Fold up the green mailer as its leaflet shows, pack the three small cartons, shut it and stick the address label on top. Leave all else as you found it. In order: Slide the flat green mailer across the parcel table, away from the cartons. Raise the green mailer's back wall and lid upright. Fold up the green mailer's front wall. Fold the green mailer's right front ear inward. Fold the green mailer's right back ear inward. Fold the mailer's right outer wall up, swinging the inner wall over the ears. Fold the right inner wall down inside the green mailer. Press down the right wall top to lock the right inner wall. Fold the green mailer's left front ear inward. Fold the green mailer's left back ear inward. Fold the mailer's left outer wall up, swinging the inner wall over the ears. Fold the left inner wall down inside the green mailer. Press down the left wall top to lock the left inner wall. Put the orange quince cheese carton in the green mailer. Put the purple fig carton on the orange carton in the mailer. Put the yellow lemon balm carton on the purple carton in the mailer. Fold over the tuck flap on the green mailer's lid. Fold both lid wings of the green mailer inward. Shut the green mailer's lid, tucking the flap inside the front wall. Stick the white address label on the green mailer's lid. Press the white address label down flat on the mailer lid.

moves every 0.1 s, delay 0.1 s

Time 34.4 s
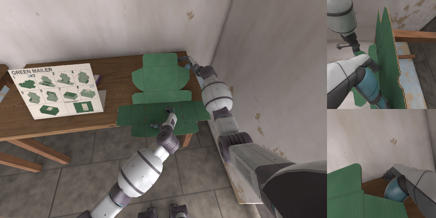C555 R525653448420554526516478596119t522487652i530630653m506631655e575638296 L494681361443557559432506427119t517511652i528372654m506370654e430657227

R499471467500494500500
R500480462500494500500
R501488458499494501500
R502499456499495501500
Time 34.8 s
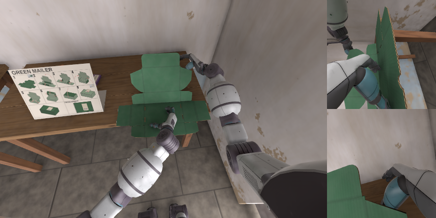C555 R525644432419555520509478597119t522487652i530630653m506631655e583642285 L495681360443557559431506427119t517511652i528372654m506370654e430657227

R501506456500495501500
R501515457500496501500e509513463
R503520459t499499500e506513461
R503524460
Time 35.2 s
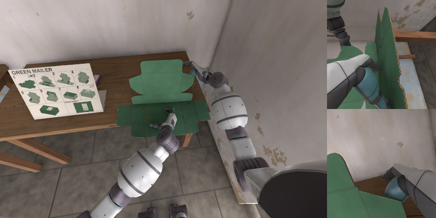C555 R525649415418554517505478597119t522487652i530630653m506631655e587647270 L495681361443557559431506428119t518511652i528372654m506370654e430657227

R503524460500499500500 L499503500499500500500
R503523462
R503521464
R502516473t499498499
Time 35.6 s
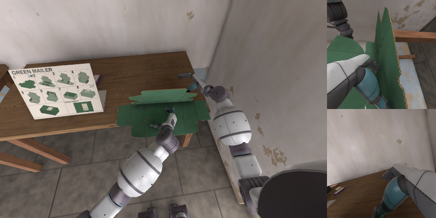C555 R526657399418555517505478597119t522487652i530630653m506631655e590651254 L495681361443557559431506428119t518511652i528372654m506370654e430657227

R501509486
R499497508t499497499
R498487529
R499478542t499497499
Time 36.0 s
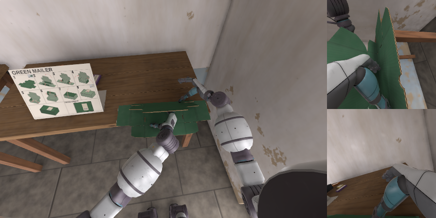C555 R526657400417554516505478597119t521486652i530630653m506631655e590651255 L495681361443557559431506428119t518511652i528372654m506370654e430657228

R501475544
R505476542
R510477542500501500500t500499500e496487540
R521481536t501500500e501487533
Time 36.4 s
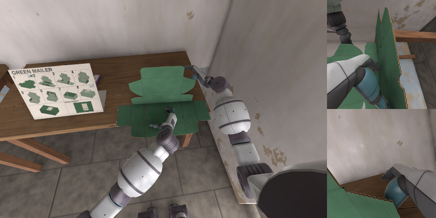C555 R528647417417554516504478598119t520484651i530630653m506631655e589646273 L495681361443557559431506428119t518512652i528372654m506370654e430657227

R533483527t501501500
R545485517
R551485511t500502501
R552487508
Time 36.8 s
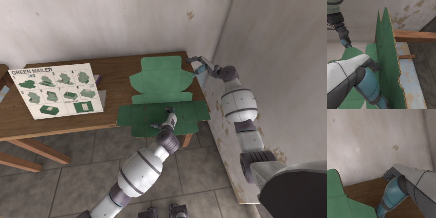C555 R544641426418554516505478598119t521486651i530630653m506631655e595640281 L495681360443557559431506428119t518512652i528372654m506370654e430657227

R551486508
R538490506
R519496503
hold
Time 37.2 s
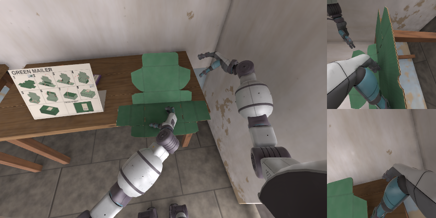C555 R560637428418554516505478597119t521487652i530630653m506631655e602636283 L494681360443557559431506428119t517512652i528372654m506370654e430657227

L498503500
hold
hold
hold
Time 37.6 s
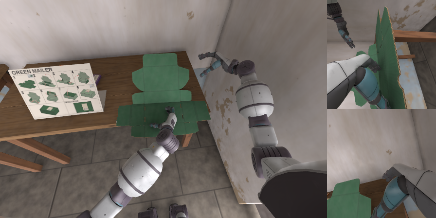C555 R560637428418554516505478597119t521487652i530630653m506631655e602636283 L495681360443557559431506428119t517512652i528372654m506370654e430657227

hold
R500501501
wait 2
R500501497i500499500m500499499 L498502501
R504504480498501501500t500497498i500502498m500503498 L496494502497502499500t504503499i502497499m500498499
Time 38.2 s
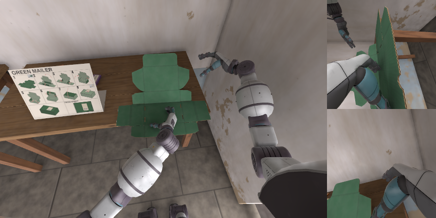C555 R560637428418554516505478597119t521487652i530630654m506630655e602636282 L495681360443557559431506428119t517512652i528372654m506370654e430657227

R509508462496502502500t500492496i500506496m500506496 L494486504494505497500t503509497i502491496m500493496
R512510450495502502500t500489494i500510494m500510494 L491485507490508496500t500514493i501487493m500488493
R511509448496501502500t500488493i500512493m500511493 L491490508487510495500t499514492i500489493m500488493
R511510449495501502500t501489494i500512493m500511493 L490496510485511495500i500490494
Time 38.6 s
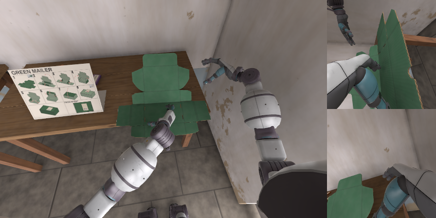C555 R564640410417553516509484598119t521477647i530638648m506639649e608640265 L492677363451566557425501434119t520524647i530363651m506360648e421654235

R510512450495501503500t503488493i500512492m500511492 L490498511485512494500t502503497i500493494m500497498
R511511450495501503500t498489492i500512491m500511491e509505451 L489498511485512494500t502500500i500496497
R511512449495501502500t499489489i500511490m500512490e507504451 L489498510485511494500
R511510449494501502500t498490490i500510490m500511490 L489498510485511494500
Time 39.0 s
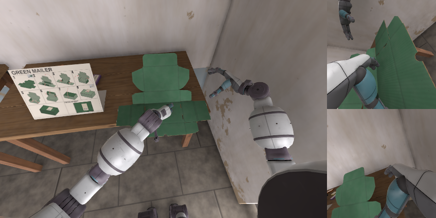C555 R568644389416552515512490599119t521462637i530653637m506653638e612642244 L489676366465580549415494448119t521527644i530357645m506357646e408647247

R510511449495500503500i500507493 L489498511484511494500
R509512450495500503500 L489498512484512494500
R507515450496500503500t500498498 L490498512484512493500
R502518450497499504500 L489500511485511493500
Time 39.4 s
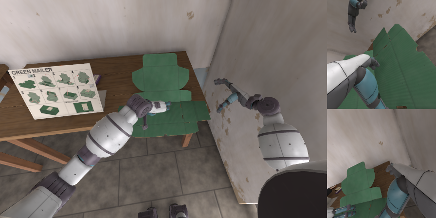C555 R571648369414550513513497599119t521456631i530660631m506660631e614642223 L485676370478591536407492464119t522527645i530357645m506357646e399639260

R498521451498499504500 L490499511485511494500
R494523453498498505500 L490499511485511495500
R491526455499498505500e480502458 L490498513485512494500
R489527456500497505500e476502461 L490501512484512494500
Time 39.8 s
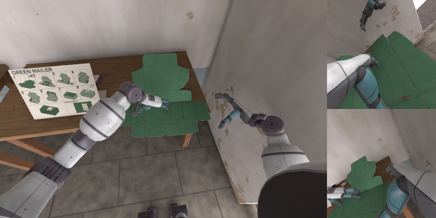C555 R569657349411545511512500599119t521455630i530660631m506661631e608642205 L482676374490598519402494481119t522527645i530357645m506357646e397632272

R488528457500497505500 L491504512485511494500
R488526457500497506500 L494508509490507496500
R488529456500498506500 L498518503495503498500
R488527456501498505500 L499521499
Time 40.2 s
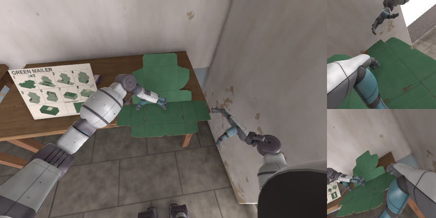C555 R564668331408538508509500600119t521455630i530660631m506661631e598642189 L479680377498600505400498492119t522527645i530357645m506357646e400628279

R489524459501497505500 L499518500
R493516473 L499514500500500501500
R497508490
Lm499501502
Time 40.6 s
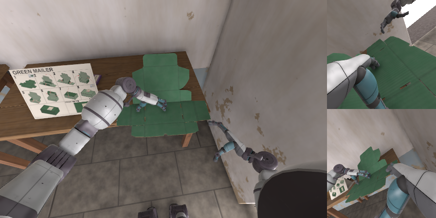C555 R561675320406534507507499600119t521455630i530660631m506661631e592641182 L480683378500600506400500492119t521527644i530357645m506356645e401629280

Li500501500m499502503
hold
hold
R500499503
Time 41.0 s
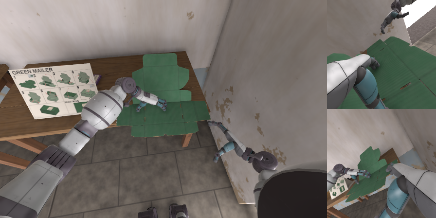C555 R561675320406534506507500600119t521455630i530660631m506661631e592641182 L480682378501600506400501493119t521528644i530358646m506357645e400630279

Lt500499500m499501503
R500499503 Lt500498500
hold
Lm498501503
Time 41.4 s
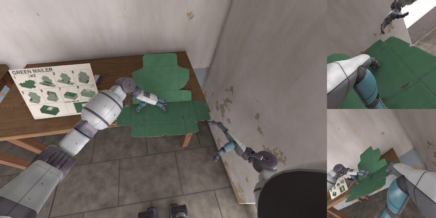C555 R561674321406534506507500600119t521455630i530660631m506661631e592641182 L479682378501600506400501493119t521527644i530358645m506356646e400630279

hold
R496510500500500502500
R488528497500498506500e495505506 Lt501500500m498502502
R480542494500497509500e495507510 Lt501500501
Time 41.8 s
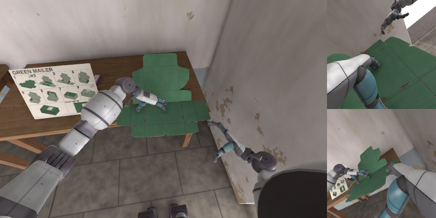C555 R559679320405531505506500600119t521455630i530660631m506661631e591642183 L479682378501600506400502493119t521526644i530358645m506356647e400630279

R475545493500496510500e491509512 L501512500
R466535494500497508500e495505508 Lm498502502
R455519496e496501501
R448508497e503497495
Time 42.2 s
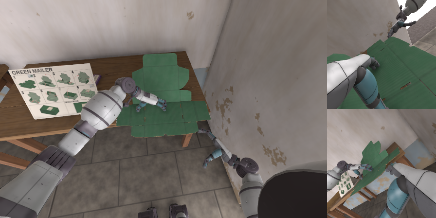C555 R545692317402520502501500600119t521455630i530660631m506661631e588644186 L479682378501600506400502493119t522528644i530358645m506357647e400629279

R445503496e497498493 Lt499498501
R446501497e499499496 Lt499498500
R446498499e498500499
R457495498500500499500e502498497
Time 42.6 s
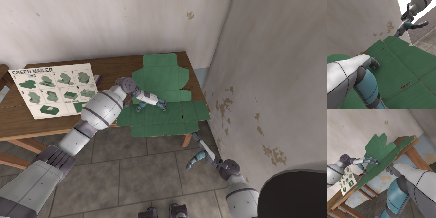C555 R523693315402521502502500600119t521455630i529660630m506661631e588643184 L480682378501600506400502493119t522527644i530358645m506356647e400630279

R477485497500500496500i501500500e509494494
R496477499500500493500e524488493
R506472503500500491500i502500500e535485497 Lm497503501
R509471510501500490500i503500500e539486506
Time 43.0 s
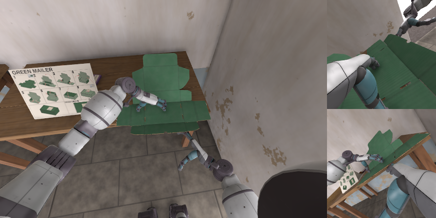C555 R518685314404528502502501600119t521455630i528659631m506661631e596639183 L480682378501600506400501493119t522526644i530358645m504356646e400629279

R508472514501499489500e540487513
R506474518501499489500i504501499 Lm500503502
R505475521501500489500 Lt499500501m501504503
R503479523501500490500i505503498 Lm502504503
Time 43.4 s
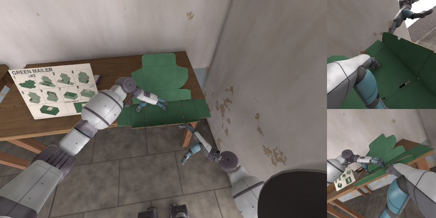C555 R521675320409541501501501600119t521455630i529657632m506661631e610635189 L480682378500600506400501492119t522526644i530358645m503355645e400629279

R501481526502500491500 Lt498500500m503504503
R499485529502500493500i504505497 Lt498500500
R497490530 Lm504505503
R495497531i498501500m502503498 Lt498501500m505505503
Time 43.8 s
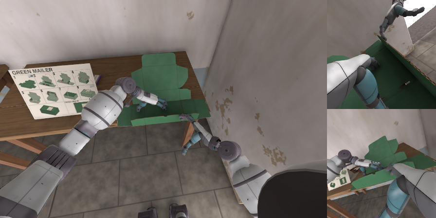C555 R521669330413550501502500600119t521455630i533661629m504658633e610639198 L480682378500600507400501491119t522526645i530358645m503355646e400630279

R495505531i497499501m502504498 Lt498501500
R496508525m502504498
R498507514 Lm505506503
R500503498m501505497
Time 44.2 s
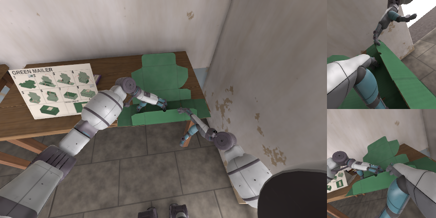C555 R519670339413550502502499600119t521455630i530660630m507658632e608642206 L480682378500600507400501491119t522527645i530358645m505356646e400630279

R503497481 Lt498500499m505506503
R505497469m499505498e506488469
R507504464499500502500m498503499
R505508471m497502500 Lm505507503
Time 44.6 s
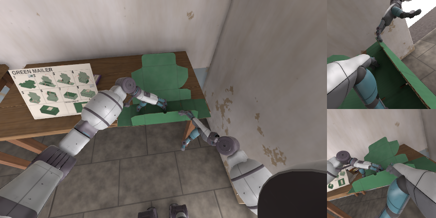C555 R521669329413550502502499600119t521455630i530660630m507663630e610638196 L480682378501600507400501490119t521527644i530358645m505355646e400630279

R502506485m498500500
Lt500499500
R500502501m499499500 Lm505507503
Rm499498501 Lt501499500m504508503
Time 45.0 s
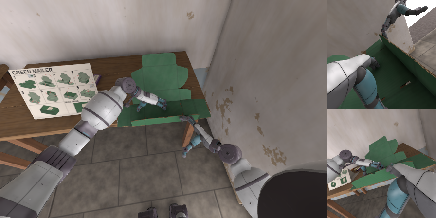C555 R521671325413548502502500600119t521455630i530660630m506663630e612636193 L480682378501600507400502491119t521527644i530358645m507356646e400630278

R509503502 Lt501500500
R524505505500499500500m500498501
R536507508500498500500 Lt501500501m502508504
R541508509500497499500e526486510 Lt502500501m501508504
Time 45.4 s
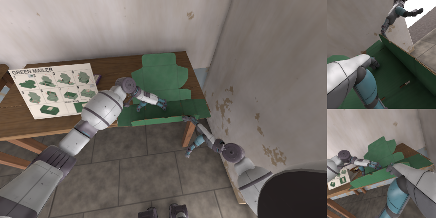C555 R530672326413549501501499600119t521455630i530660630m505660632e619632195 L480682378501600507400501491119t522527644i530358645m508356646e401630279

R539508510e519489509
R534507513500498497500e516492510 Lt499499500m500507503
R522504521500498495500m501501500 Lm500507503
R507501532500496492500
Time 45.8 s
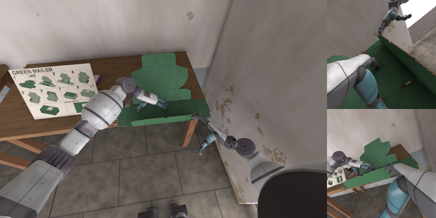C555 R543675332415553497497499600119t521455630i530658631m505660632e626629200 L480682378501600507400502492119t521527644i530358645m507357647e400630279

R492498539500492493500 Lm500507503
R481496539500486496500
R472497525500484499500i501503498
R466496506500484499500
